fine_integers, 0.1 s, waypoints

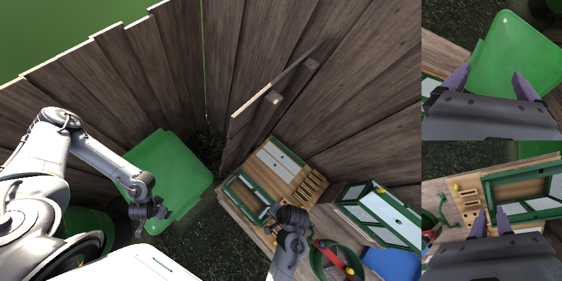R 328 -231 211, 0 0 -100, 31 95 0, 24. L 110 230 235, 0 0 -100, 0 100 0, 94. Base. Camera 211 28 1020, 35 19 -92, 48 -88 0
32812,-23093,21100,4958,31010,50,2410,11032,22988,23457,-10,31415,-7,9400,0,0,0

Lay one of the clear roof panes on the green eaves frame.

35326,-21498,24799,4961,30993,42,3010,11095,23030,23522,-10,31414,-6,9400,-3,1,-1
